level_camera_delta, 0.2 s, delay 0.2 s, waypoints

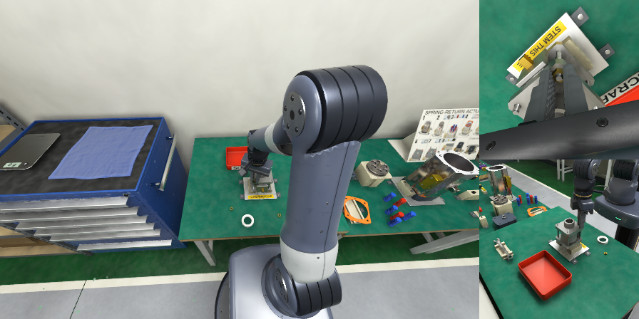R 64 613 410, 0 100 1, -92 0 38, 12. Base. Head -3 50. Camera 753, 0 77 64, 100 0 0

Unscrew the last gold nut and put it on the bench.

R500502500500454500507 B500500500 E500500
